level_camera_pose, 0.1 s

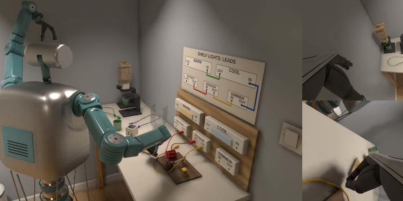R 13 676 1030, 26 91 33, -79 0 62, 0, tips 14 39 124, 18 50 125, 6 43 71. L -689 121 1557, 0 100 0, -34 0 -94, 96, tips 15 12 123, 21 -106 124, 4 -106 125. Base. Camera 706, 0 34 94, 100 0 0
R503669507526591533421500562000t500500500i500500500m500500500 L328530639500600500466500406096t500500500i500500500m500500500 B500500500

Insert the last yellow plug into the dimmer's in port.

R507669510531591529432500574006t501493500i498515502m500500502
